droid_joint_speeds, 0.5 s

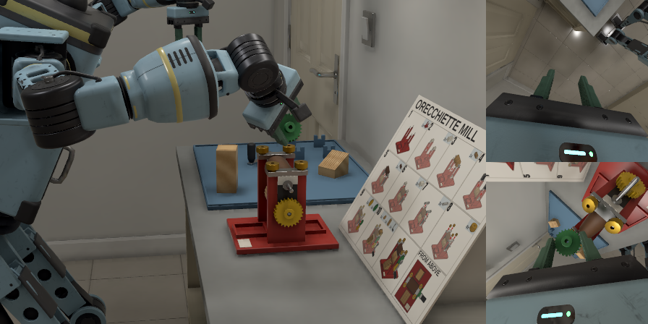R joints 110 82 -73 92 -54 69 55, 521 -427 223, 41 63 -66, -57 -39 -72, 47. L joints 148 77 -96 115 -72 110 -22, 384 401 254, 0 0 -100, -89 -45 -1, 47. Torso joints 422. Base. Camera 279 -1715 543, 12 95 -28, 99 -12 -1

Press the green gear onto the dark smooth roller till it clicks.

[0.01, -0.16, -0.21, -1.07, 0.34, 0.59, -0.08, 0.66, 0.00, 0.00, 0.00, 0.00, 0.00, 0.00, 0.00, 0.57, -0.001, 0.000, 0.000, 0.000]
